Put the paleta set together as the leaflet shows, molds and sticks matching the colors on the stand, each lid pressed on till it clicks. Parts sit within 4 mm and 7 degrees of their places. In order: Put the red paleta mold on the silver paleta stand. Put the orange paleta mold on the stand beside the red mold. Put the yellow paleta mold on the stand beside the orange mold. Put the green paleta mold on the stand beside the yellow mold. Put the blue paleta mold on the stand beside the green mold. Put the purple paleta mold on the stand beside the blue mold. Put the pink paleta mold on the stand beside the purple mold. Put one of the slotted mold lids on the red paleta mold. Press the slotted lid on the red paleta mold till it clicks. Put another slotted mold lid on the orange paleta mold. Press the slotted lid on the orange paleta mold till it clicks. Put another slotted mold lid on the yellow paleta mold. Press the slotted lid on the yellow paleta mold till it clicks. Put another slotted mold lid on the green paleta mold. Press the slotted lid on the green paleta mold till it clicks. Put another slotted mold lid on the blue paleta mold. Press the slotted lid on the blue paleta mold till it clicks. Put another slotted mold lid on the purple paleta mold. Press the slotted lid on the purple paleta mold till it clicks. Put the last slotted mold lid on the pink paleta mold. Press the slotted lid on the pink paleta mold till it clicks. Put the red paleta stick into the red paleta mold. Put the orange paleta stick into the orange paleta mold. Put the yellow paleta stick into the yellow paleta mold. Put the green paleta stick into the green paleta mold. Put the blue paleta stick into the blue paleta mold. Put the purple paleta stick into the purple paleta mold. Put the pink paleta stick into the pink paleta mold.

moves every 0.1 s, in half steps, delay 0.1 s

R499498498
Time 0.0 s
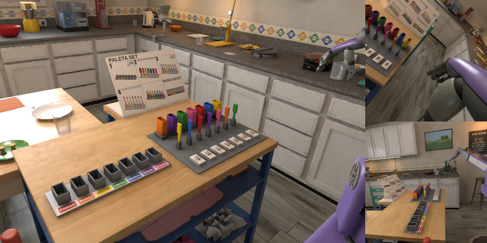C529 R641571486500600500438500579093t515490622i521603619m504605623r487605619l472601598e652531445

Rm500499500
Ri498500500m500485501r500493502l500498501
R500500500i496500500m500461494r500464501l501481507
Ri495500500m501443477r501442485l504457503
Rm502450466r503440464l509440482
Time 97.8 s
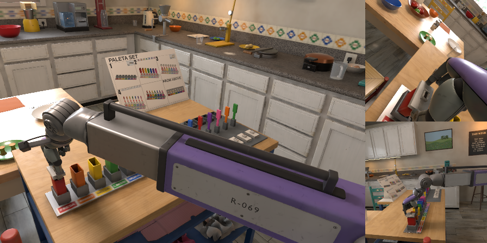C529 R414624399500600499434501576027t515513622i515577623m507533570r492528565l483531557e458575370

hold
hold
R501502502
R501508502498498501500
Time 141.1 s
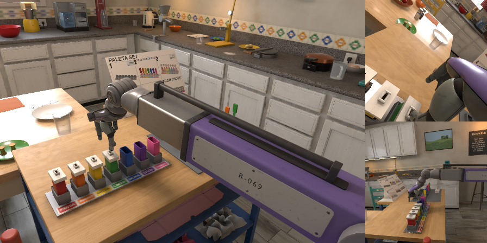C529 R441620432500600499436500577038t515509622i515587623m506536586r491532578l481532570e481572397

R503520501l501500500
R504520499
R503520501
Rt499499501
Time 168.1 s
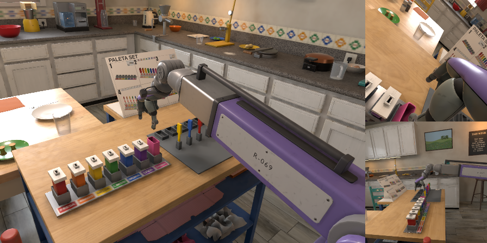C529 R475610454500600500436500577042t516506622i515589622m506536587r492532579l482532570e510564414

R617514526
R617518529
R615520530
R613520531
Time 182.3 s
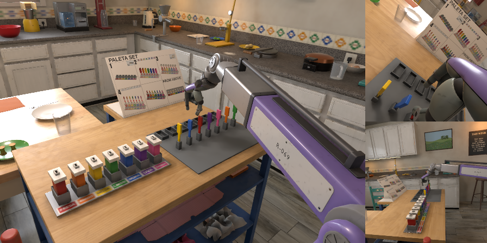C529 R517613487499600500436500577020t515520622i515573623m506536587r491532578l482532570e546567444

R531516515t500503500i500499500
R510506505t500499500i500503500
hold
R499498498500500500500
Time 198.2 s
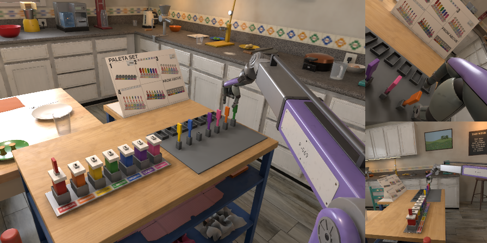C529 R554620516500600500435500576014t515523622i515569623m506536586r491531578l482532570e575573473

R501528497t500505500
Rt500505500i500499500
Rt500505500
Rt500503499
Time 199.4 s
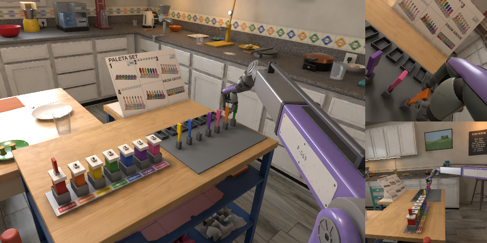C529 R554625516500600500435500576002t515530622i516562622m507533579r492530572l483530563e575576472

R499498498m500499496r500499496l501500497
R498498497m500499496r500499496
Rm500500496r500500496l500501498
hold
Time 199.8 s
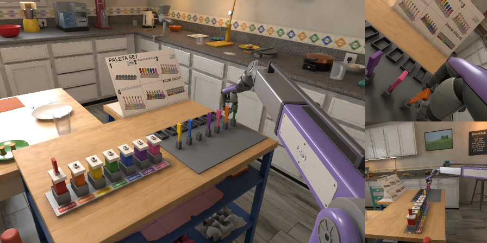C529 R553625516500600500435500576001t515531622i516562622m507532574r492528567l484530558e575576472

hold
R499476498m500500498r500500497
R499454498
R501438497
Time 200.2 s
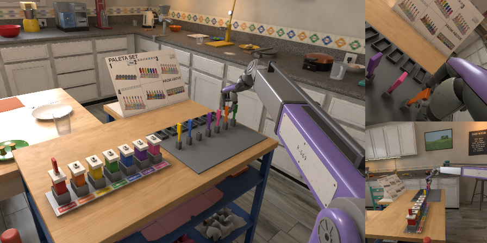C529 R553622516500600500435500576002t515531622i516562622m507532571r492528565l483531557e575573472

R501436497
R498426497
R493418493
R476408478
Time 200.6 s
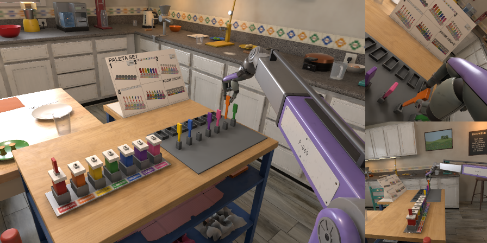C529 R553608516500600500435500576002t515531622i516562622m507532570r492528564l483531557e574561472

R455408460499500498500
R434420443
R419440431
R410462425
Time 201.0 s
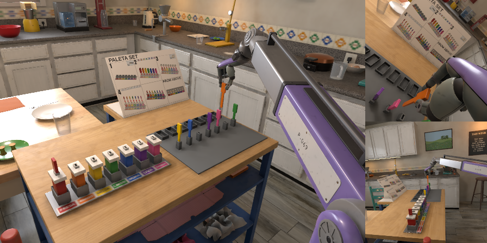C529 R544594508501600500435500576002t515531622i516562622m507532570r492528564l483531557e568551466

R404478419
R403490418500502500500
R404498419
R405502421
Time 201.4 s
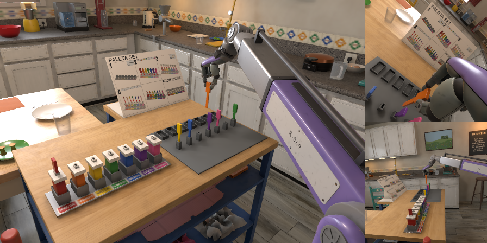C529 R523591491501600500436500577002t515531622i516562622m507532570r492528564l483531557e549547448

R404500419
R404500419
R404500419
R405502421
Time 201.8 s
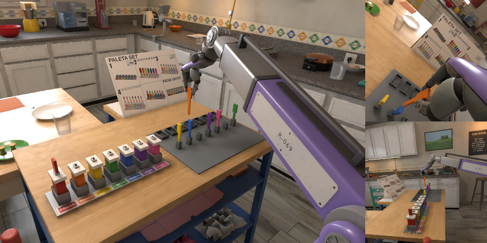C529 R504591476501600500436500577002t515531622i516562622m507532570r492528564l483531557e533548434

R407502420
R404502419
R407500420498502501500
R405500421
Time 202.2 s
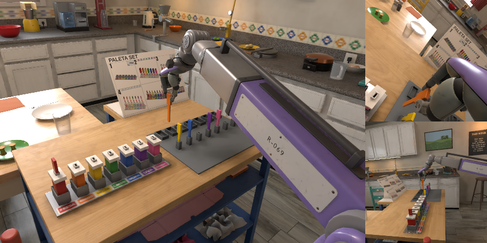C529 R486592461501600500436501577002t515531622i516562622m507532570r492528564l483531557e518548420

R404502419
R405502421
R407502420
R407500420
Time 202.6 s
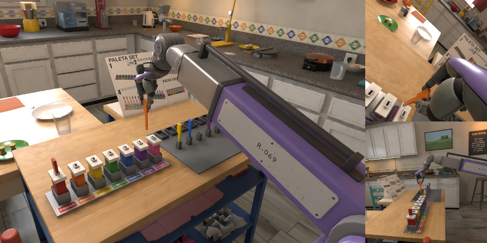C529 R468593445501600500437501578002t515531622i516562622m507532570r492528564l483531557e503549407

R404502419
R405502421
R407502420
R407502420501502502500
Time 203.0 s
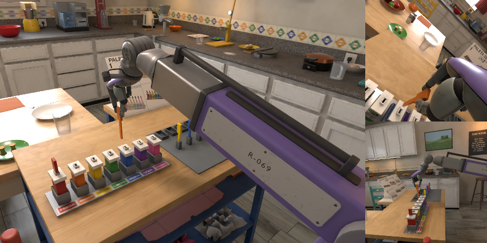C529 R451593432501600500437501578002t515531622i516562622m507532570r492528564l483531557e491549398

R407504420
R405508421
R410514425498500501500
R429522439
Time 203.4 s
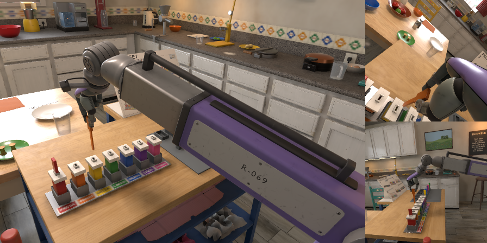C529 R431595415501600500438500578002t515531622i516562622m507532570r492528564l483531557e471551382

R450526456
R475518476
Rt503516495i502487497
hold
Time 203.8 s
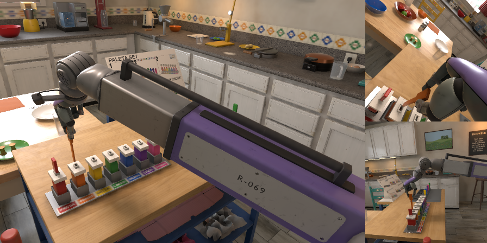C529 R423599409501600500438501578001t515531622i516563622m507532570r492528564l483531557e465554377

hold
hold
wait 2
R506498501
R507498503
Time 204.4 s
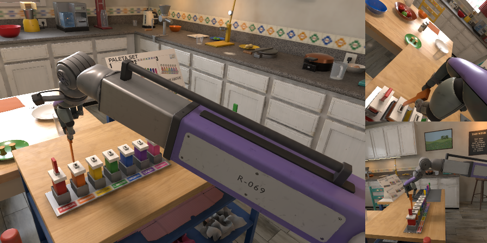C529 R424599409501600500438501578001t516531622i516562622m507532570r492528564l483531557e465554377

hold
hold
hold
R504494495499496498500
R508492490499492498500
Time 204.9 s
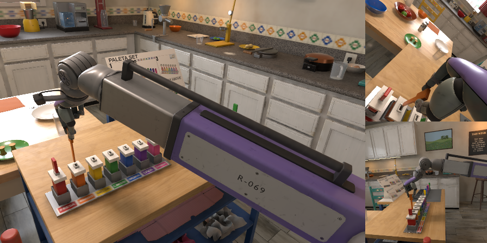C529 R424599409500600500438501578001t516531622i516562622m507532570r492528564l483531557e466554378

R507492493499492498500
hold
hold
hold
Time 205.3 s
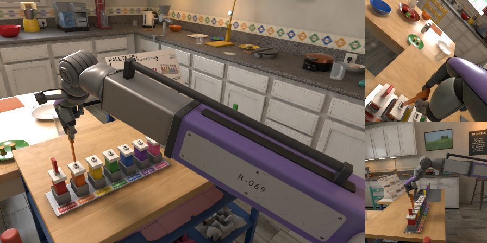C529 R425598408502600499435502576001t516531622i516562622m507532570r492528564l483531557e466553378

R504502499
R506506498
R504514499
R503520498
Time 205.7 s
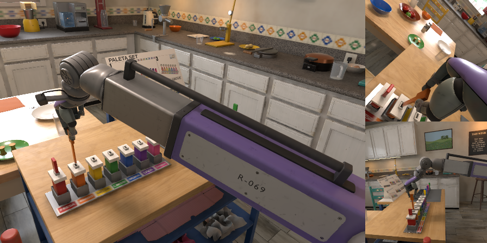C529 R425599408502600499435502576001t516531622i516562622m507532570r492528564l483531557e467554378

R502532499502498499500
R503542501
R503554501500500500500
R503560501
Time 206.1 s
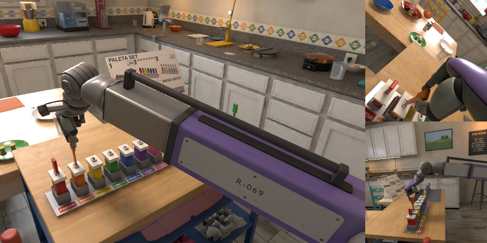C529 R425606408502600500434502575001t516531622i516562622m507532570r492528564l483531557e467559377

R503560501
R503550501
R504530499
hold
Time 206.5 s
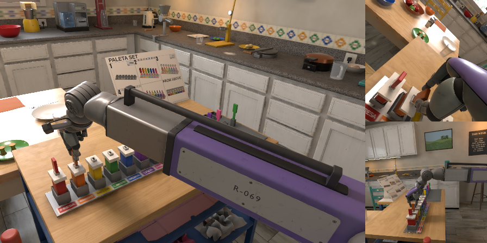C529 R425617408502600499434502575001t516531622i516562622m507532570r492528564l483531557e467568377

hold
hold
Rt500508498i501493499r500500499
Rt500501500i500501500r500500501
R503496501t500499500r499500500
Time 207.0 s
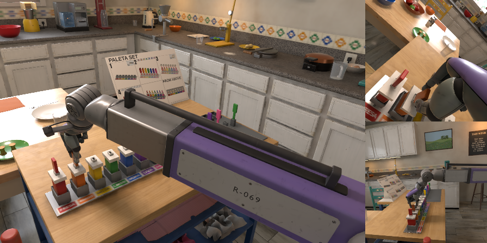C529 R425618408502600499434502575002t516530623i516562622m507532570r492528564l483531557e467570377

Rr500500499
Rt500499499i500501500r500500499
hold
Rt500496499i499505500m500500501r500500501l500500501
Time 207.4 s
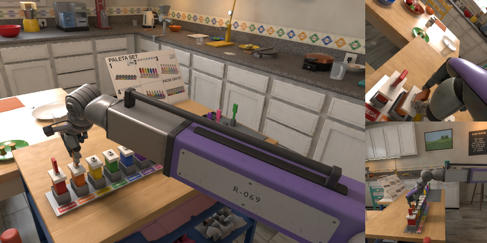C529 R425618408502600499434502575005t515528622i516564623m507532570r492528565l483531557e467570377

Rt500495500i499507501m500500503r500500504l500500502
Rt500497500m500502510r499502509l499500509
Ri500503500m500501507l500500506
Rm500500508r499502507l500501509
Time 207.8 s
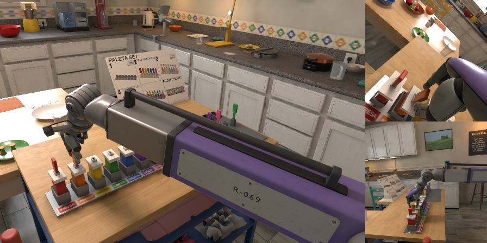C529 R425618408502600499434502575012t515524622i515571623m507533577r492529571l482531562e467570377

Rm500501506r500501503l500500505
Rr500501503l500501505
Rm500501503
Rm499501502
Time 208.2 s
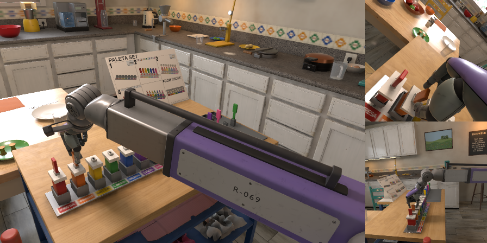C529 R425618408502600499434502575013t515524622i515571623m507534585r492531578l482532569e467570377

Rm499501502l500501502
hold
Rm500502502
hold
R502494499t500498500i500502500
R502470499
R506448506
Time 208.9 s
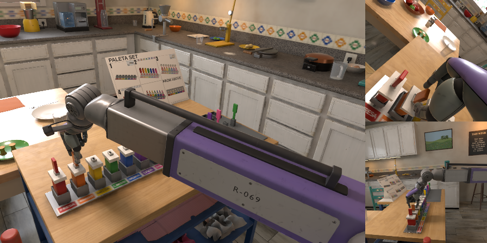C529 R425617408502600499434502575016t515523622i515572623m506537587r491532578l482532570e467570377

R532442527
R563456549
R587474567
R596488578501500502500
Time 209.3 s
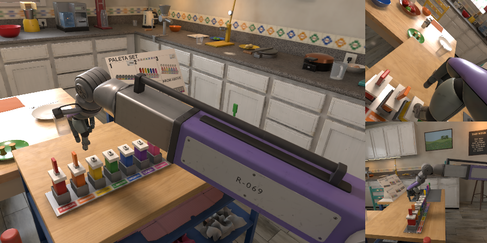C529 R434608416502600499434502575017t515522622i515573623m506537587r491532578l482532570e475561384

R600496580
R600500580
R600502580
R599504579500502500500
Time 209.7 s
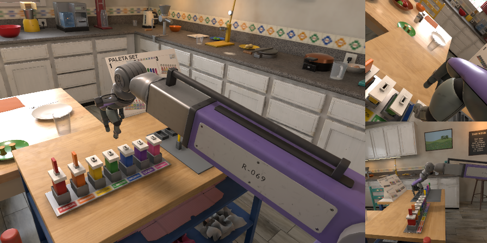C529 R453608431501600500434501575017t515522622i515573623m506537587r491532578l482532570e492562396

R599506579
R600504580
R600504580
R597504580
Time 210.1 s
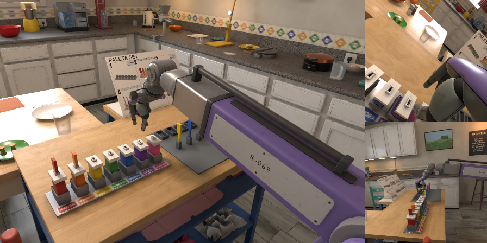C529 R472609446501600499435501576017t515522622i515573623m506537587r491532578l482532570e507563408

R597506580501500502500
R599508579
R599514579503502501500
R594518575502502499500
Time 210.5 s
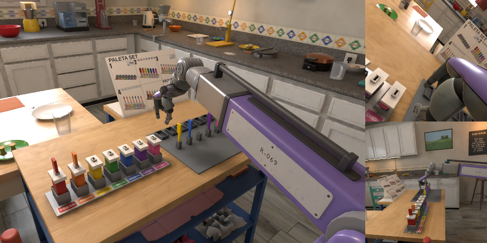C529 R490611462500600500435500576017t515522622i515573623m506537587r491532578l482532570e523565421

R575524561
R555526543
R530520521
hold
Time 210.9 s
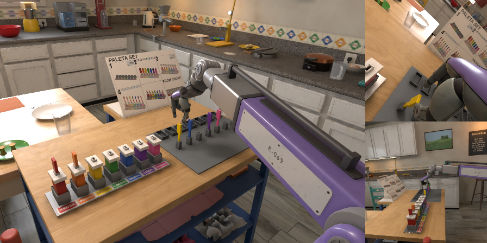C529 R502616471500600500435500576017t515522622i515573623m506537587r491532578l482532570e532568430

hold
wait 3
R500498500
R499498498
hold
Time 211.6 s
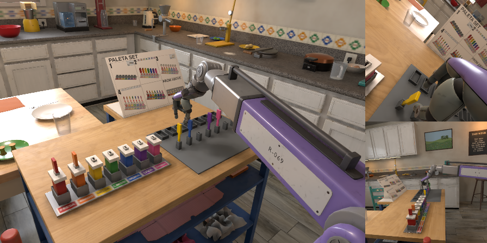C529 R502616471500600500435500576017t515522622i515573623m506537587r491532578l482532570e532569429

hold
hold
R498518504
R498536508501500502500t500502500i500499500
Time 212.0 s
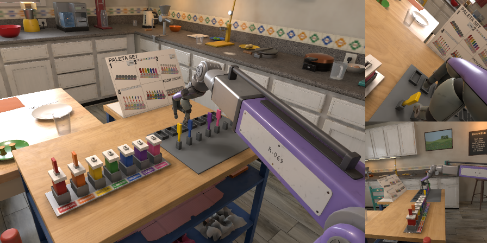C529 R501617471500600500435500576017t515522622i515573623m506537587r491532578l482532570e532569429

R498548508t500505500i500496500
R499544503i500496500
R500528500t500504500i500495500
Rt500504500i500495499
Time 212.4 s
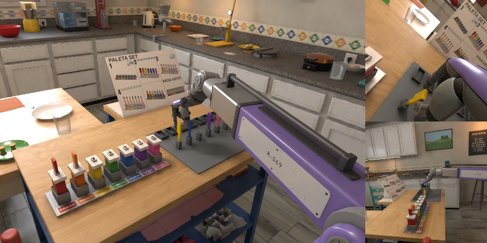C529 R501625473499600500435499576010t515527622i515568623m506537587r491532578l482532570e531576430

Ri500495499
Rt499504500
Rt500501500i500501500
Rt500504498i500501500m500499499
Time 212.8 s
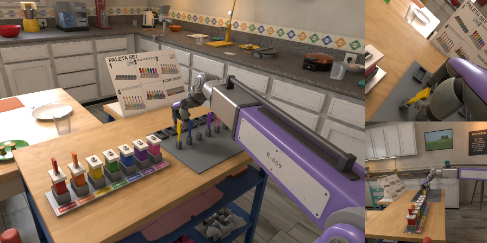C529 R501626473499600500435499576006t515530622i515565622m506537587r491532578l482532570e531577430

Rt501509497i501494499m500498496r500499496l501500497
Rt502513495i502488497l501499496
Rt501511496m500498496r500499496l502499496
Ri502488498m500498496r500499496l502499496
